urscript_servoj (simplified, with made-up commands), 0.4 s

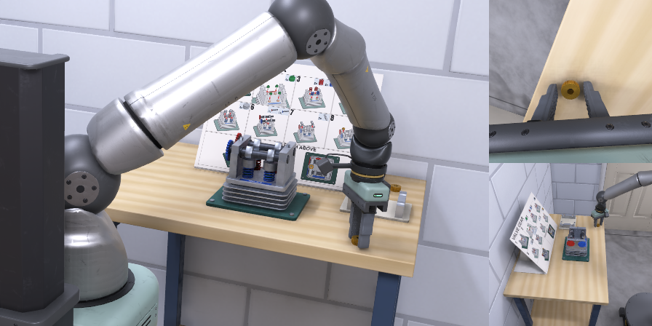R joints 58 50 32 88 -31 51 -136, 503 -357 15, 0 0 -100, 86 50 0, 36. Torso joints 518. Camera -808 -461 545, 92 24 -29, 28 -96 8
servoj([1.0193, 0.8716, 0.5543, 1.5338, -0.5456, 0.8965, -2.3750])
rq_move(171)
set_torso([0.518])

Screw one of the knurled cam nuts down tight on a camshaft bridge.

servoj([1.0230, 0.8522, 0.5637, 1.5332, -0.5356, 0.9159, -2.3793])
rq_move(252)
